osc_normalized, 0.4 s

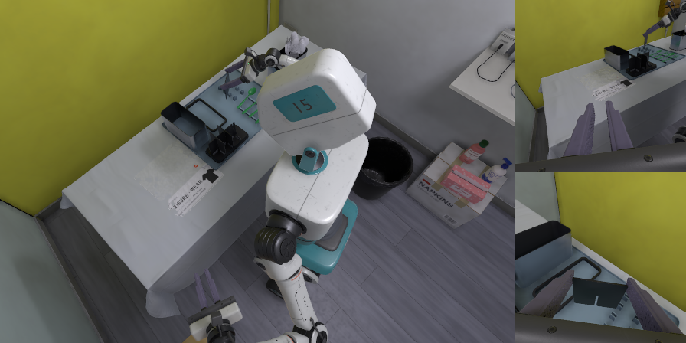R 624 -391 936, 77 28 -57, 35 -94 1, 91. L 205 399 1047, 73 -53 -44, -59 -81 0, 20. Base. Camera -19 447 1990, 24 -40 -88, -88 -48 -1

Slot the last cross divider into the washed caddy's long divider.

[-0.224, 0.302, 0.121, -0.007, 0.001, 0.452, -0.32, 0.000, 0.000, 0.000, 0.000, 0.000, 0.000, 0.69, 0.000, 0.000, 0.000]
